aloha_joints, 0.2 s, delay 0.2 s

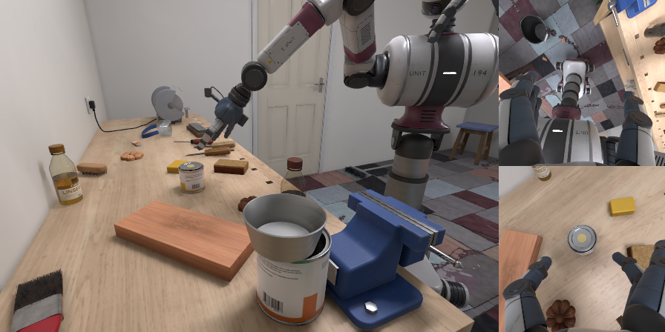R joints 130 10 -53 104 -141 10 -73, 382 -702 167, 4 -60 -80, -100 -1 -5, 96, tips 0 -58 145, 23 102 129, 0 56 146, -23 102 129. L joints 130 3 94 77 129 103 -9, 384 -69 439, 0 0 -100, 0 -100 0, 126, tips 0 76 145, 23 -74 147, 0 -74 147, -23 -74 147. Torso joints 316. Camera 1117 -415 381, -91 -20 -36, -21 98 -1
[2.274, 0.049, 1.648, 1.352, 2.247, 1.800, -0.157, 1.00, 0.000, 0.076, 0.145, 0.023, -0.074, 0.147, 0.000, -0.074, 0.147, -0.023, -0.074, 0.147, 2.264, 0.171, -0.923, 1.814, -2.461, 0.177, -1.275, 0.76, 0.000, -0.058, 0.145, 0.023, 0.102, 0.129, 0.000, 0.056, 0.146, -0.023, 0.102, 0.129, 0.316]

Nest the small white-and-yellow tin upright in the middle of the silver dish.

[2.275, 0.049, 1.649, 1.350, 2.248, 1.803, -0.158, 1.00, 0.000, 0.076, 0.145, 0.023, -0.074, 0.147, 0.000, -0.074, 0.147, -0.023, -0.074, 0.147, 2.267, 0.369, -0.821, 1.753, -2.550, -0.040, -1.447, 0.77, 0.000, -0.058, 0.145, 0.023, 0.102, 0.130, 0.000, 0.056, 0.146, -0.023, 0.102, 0.130, 0.315]
